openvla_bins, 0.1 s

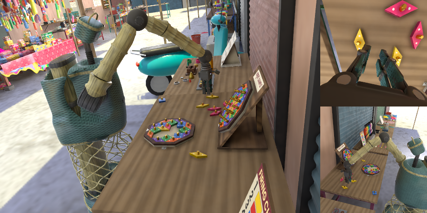R 313 -105 1652, 14 90 41, -49 43 -76, 26. Base. Camera 707, -15 -90 -41

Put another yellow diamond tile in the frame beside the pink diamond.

135 124 136 127 121 125 60 128 128 128
